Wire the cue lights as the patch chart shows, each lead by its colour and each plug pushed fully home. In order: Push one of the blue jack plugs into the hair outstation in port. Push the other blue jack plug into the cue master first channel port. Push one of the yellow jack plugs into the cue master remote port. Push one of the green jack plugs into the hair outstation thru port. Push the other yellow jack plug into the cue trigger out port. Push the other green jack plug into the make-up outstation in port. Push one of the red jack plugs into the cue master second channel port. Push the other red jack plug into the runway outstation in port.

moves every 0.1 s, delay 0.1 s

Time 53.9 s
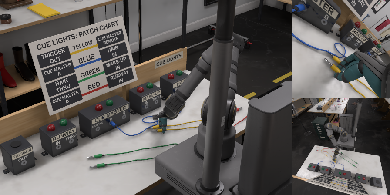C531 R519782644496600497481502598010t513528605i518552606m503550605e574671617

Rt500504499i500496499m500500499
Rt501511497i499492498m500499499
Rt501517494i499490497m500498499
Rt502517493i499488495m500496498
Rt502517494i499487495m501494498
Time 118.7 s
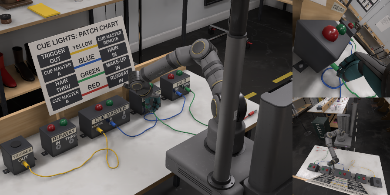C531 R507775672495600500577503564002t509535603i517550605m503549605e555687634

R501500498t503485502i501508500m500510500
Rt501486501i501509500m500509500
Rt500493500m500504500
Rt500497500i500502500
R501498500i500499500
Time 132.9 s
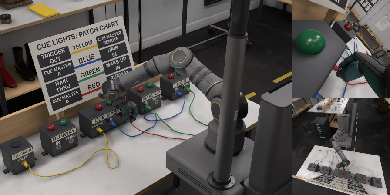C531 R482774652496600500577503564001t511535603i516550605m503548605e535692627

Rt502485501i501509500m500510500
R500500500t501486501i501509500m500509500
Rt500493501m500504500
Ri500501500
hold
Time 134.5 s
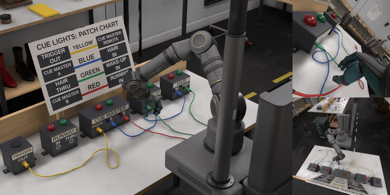C531 R512765652495600502591504542027t512520605i517559605m503559605e560676629

R569500519500522499500e540488497
R568500519500522499500e538489494
R567500519500522499500e536491493
R567500519500522500500e535493492
R568500518499522500500
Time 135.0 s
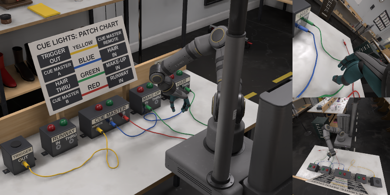C531 R545765661496600504600504506027t512520605i517559605m503559605e576671627

R568500518500522500500
R567499519500522499500
R567499519500522499500
R567500519500522499500
R567501518500522500500e526508496
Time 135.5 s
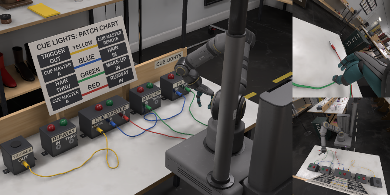C531 R571765668497600504597504477027t512520605i517559605m503559605e589670623

R565503518500521500500e525512499
R559506516500520500500e522516502
R543512512500514499500
R526516507500508499500
R511515503
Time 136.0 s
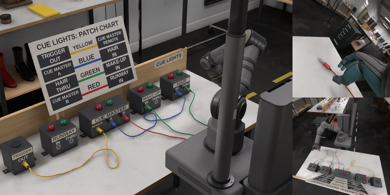C531 R596768674498600504587504450027t512520605i517559605m503559605e597676624

R503511501
R500506501
R499503501501500500500
hold
R500500500
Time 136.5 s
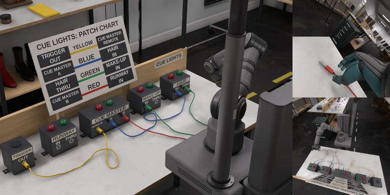C531 R598772675499600505586503449027t512520605i517559605m503559605e597678625

R500500500
hold
hold
R503506500499499500500
R506513501499497500500
R508520501499496500500
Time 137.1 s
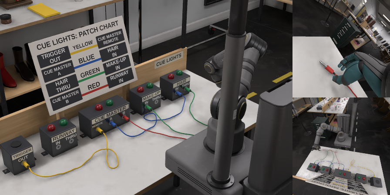C531 R599774675499600505587503450027t512520605i517559605m503559605e598679625

R507522500500496500500
R504521500
R501517500
R500511500
R500505500
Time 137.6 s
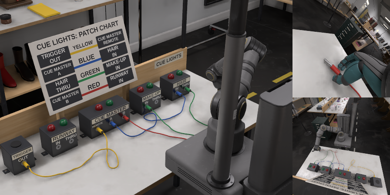C531 R601782675499600504588503453026t512520605i517559605m503558605e598683628

hold
Rt500504500i500499501m500499501
Rt500506500i500497501m500497501
Rt500506500i500496501m500496501
Rt500505500i500494500m500495500
Rt500505500i500493500m500495500
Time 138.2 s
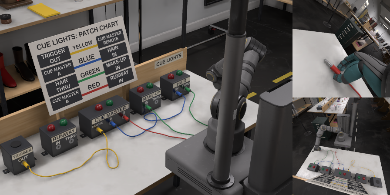C531 R601782675499600505588503453018t513525605i517556606m503555605e598683628

Rt500505500i500492499m500495500
Rt500505500i500491499m500495500
Rt500502500m500495500
Rt500504498i500495498m500499499
Rt501511496i500491497m500498498
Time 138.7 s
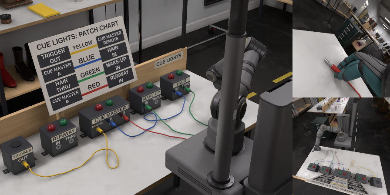C531 R601782675499600505588503453009t513528605i518552607m503549606e598683628

Rt502517494i500488496m501497498
Rt502517494i499487496m501495498
Ri499487495
hold
hold
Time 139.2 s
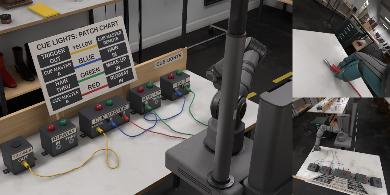C531 R601782675499600505588503453007t512530604i518551606m504549605e598683628

R498494501
R498484501
R498470500
R495461497500498500500
R484461489500494500500
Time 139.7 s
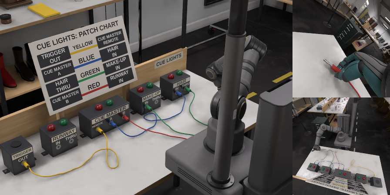C531 R600776675499600505588503453007t512530604i518551606m504549605e598678625

R471467480500489500500e493469481
R459480471499484500500e490472482
R452490467499481500500e486477486
R448497465499480500500e483481490
R446499464500480500500e481484493
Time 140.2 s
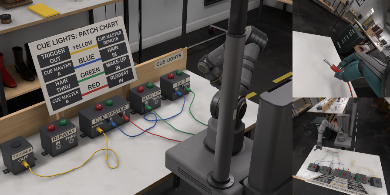C531 R583765663498600504597503475007t512530604i518551606m504549605e593666618

R446500463500480500500e480487495
R447500463500480500500e479489497
R447500464499479500500t503517494e478492499
R447500464499479500500e477495502
R447500464499479500500e476498504
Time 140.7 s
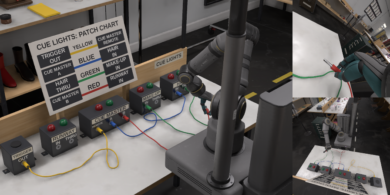C531 R562765649497600504600503503007t513530604i518551606m504549605e583662617

R447500464500480500500e474500506
R447500464500480501500e472503508
R447500464500480501500e469505509
R447500464499479501500e467508510
R448500464499480500500
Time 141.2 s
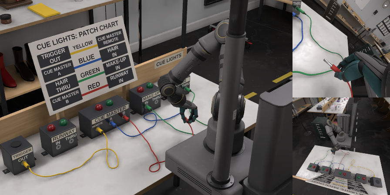C531 R539765633496600503594503533007t513530604i518551606m504549605e570663620

R450500466500481500500
R454500469500482500500
R463500475500485501500
R473500482499489501500
R485499490
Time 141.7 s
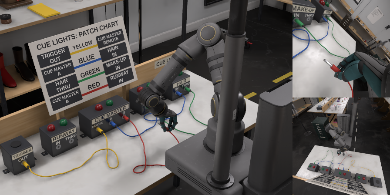C531 R519765620495600502582503557007t513530604i518551606m504549605e556667622

hold
hold
hold
hold
B501502500
B503509500
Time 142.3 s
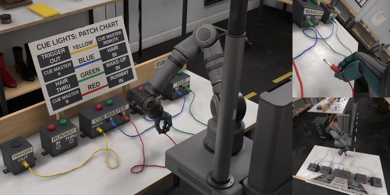C531 R516765618495600501580504560007t513530604i518551606m504549605e554667621

Rt504517494 B505519501
B508530501
B511540501
B514548501
B515554501
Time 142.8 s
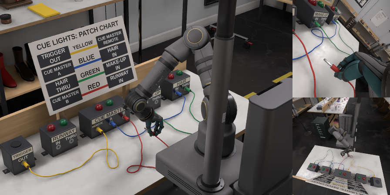C531 R503765612495600501580504560007t513530605i518551606m504549605e538667614

B517559501
B518564502
B518566502
B518566502
B518565502
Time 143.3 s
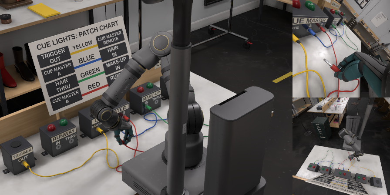C531 R471765597495600501580503560007t513530605i518551606m504549605e506667599

B518562501
B516557501
R501500501 B514551501
B512544501
B510535501
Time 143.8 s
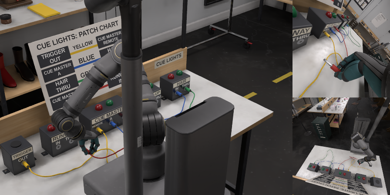C531 R442765583495600501579503561007t513530605i518551606m504549605e478667586

B507524501
B504514501
hold
hold
hold
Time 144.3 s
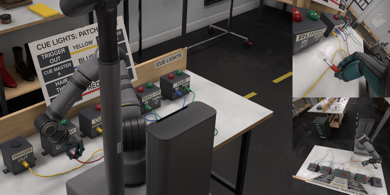C531 R433765579495600501579503561007t513530605i518551606m504549605e472667583

hold
hold
hold
R503505504
R504511508500501500500
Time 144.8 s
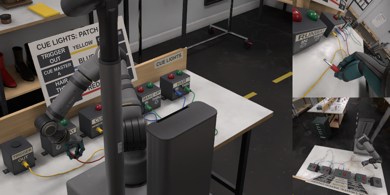C531 R433765579495600501579504561007t513530605i518551606m504549605e472667583

R501516513
R495517516
R492514515
R493510511
R495506507
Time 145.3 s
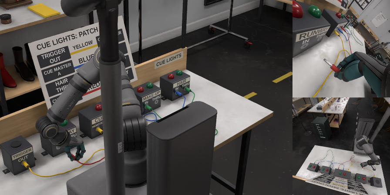C531 R432772584495600501580503560007t513530605i518551606m504549605e469672586

R497503505
R498502503
hold
hold
hold
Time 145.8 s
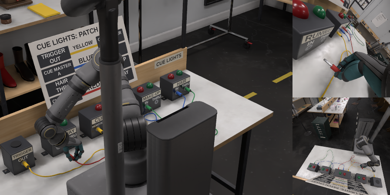C531 R431773586495600501580503560007t513530605i518551606m504549605e468673587

R494501507
R489501513
R484502519
R483501520499500500500
R484501519
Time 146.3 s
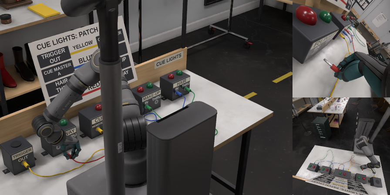C531 R426774591495600501580504560007t513530605i518551606m504549605e467675588

R487500516
R489500514
R490499512
R491500511
R492499510
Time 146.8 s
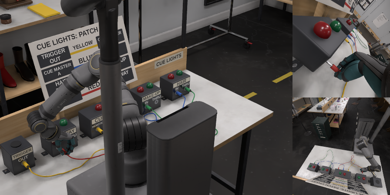C531 R421774597495600500580504560007t513530605i518551606m504549605e465678589

R495500507
R496499505
hold
hold
Rt503513495i499491497m500496498
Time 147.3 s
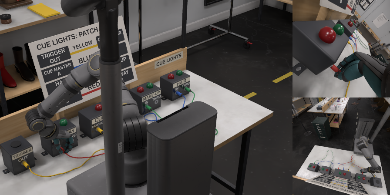C531 R420774599495600500580504560007t513530605i518551606m504549605e464678589

R501499499t501504499i500497499m500499500e502501502
R507500493500497500500t500499500i500501500m500501500e505497501
R513501487500495500500t500503499i500496499m500499500e507494499
R511502487500495500500t500510497i499491498m500497499e504495498
R504502491t501516495i499488496m500495498e500499499
Rt501515495i499490496m500495498
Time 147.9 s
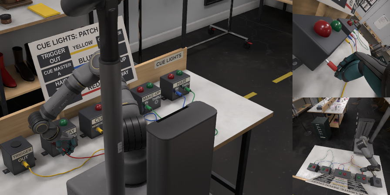C531 R423774595495600500577504564003t513533604i518548605m504548605e466677589

Rt501512495
R500500499t501513495i500490496
R500500500i500489496m500495498
R498500502
R495500505
R493500508t501514495
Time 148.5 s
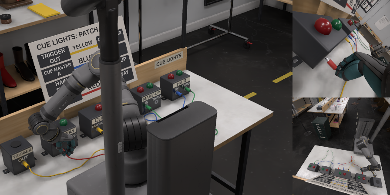C531 R422775595495600500577504564001t513534604i518548605m504548605e465677589

R491500510
R490500512
R488500514
R487500515t503514494i499488495
R487500515
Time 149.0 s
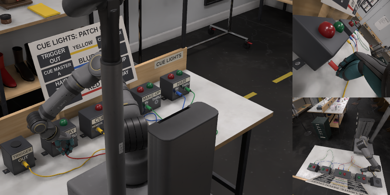C531 R420775598496600500577504564001t511535604i517549606m503548605e464679589

R491500510
hold
hold
hold
R497500503t504511496i501489496m501495498
R500500499t504501499i501496498m500501499
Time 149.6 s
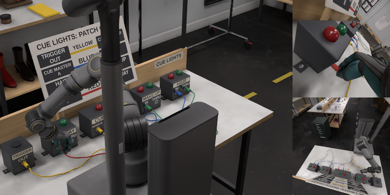C531 R419775599496600499577504564001t510535603i516549605m503548605e464679589

R501500498t503489501i502506500m500508500
Rt503485501i502509500m500510500
Rt501486501i501510500m500509501
Rt500493500i501506500m500504500
Ri500502500
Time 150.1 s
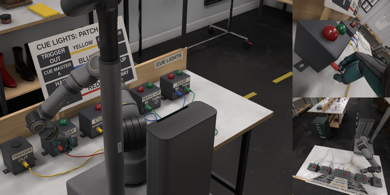C531 R419775598495600500577504564025t513521604i517559605m503558605e464678589

R501499500i500499500
R502493498i500499500
R505485495
R512477487
R519471479t500496500i500503500m500503500
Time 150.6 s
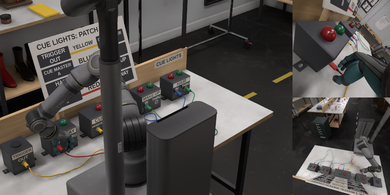C531 R420772597495600500577504564026t513520604i518559605m503559605e466675587

R523467475i500504500m500504500e522471486
R523464474i500503500e524471483
R522464476t500495500i500505500m500505500e524472481
R519467479500500499500t500497500i500503500m500503500
R515474484t500495500i500505500m500504500
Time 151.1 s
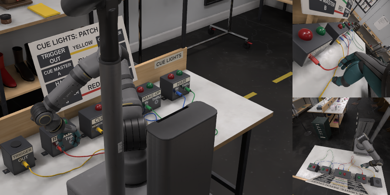C531 R429757586494600500577504564037t512515604i518564605m503564605e476662580

R510482489t500497500i500502500
R506489494t500497500i500502500m500503500
R504493496i500501500
Rm500501500
hold
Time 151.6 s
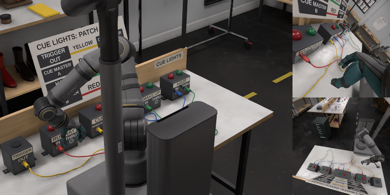C531 R433751582495600501577503564044t512511604i518567605m503568605e480658576

R501499500
hold
hold
hold
hold
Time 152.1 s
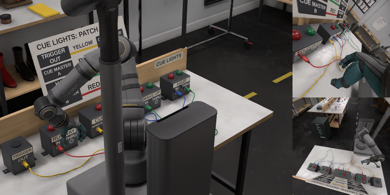C531 R433750582495600500577503564045t512511604i518568605m503568605e480658576

hold
hold
hold
hold
hold
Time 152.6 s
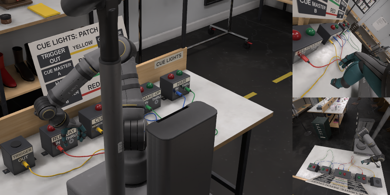C531 R433750582495600500577503564045t512511604i518568605m503568605e480658576

done
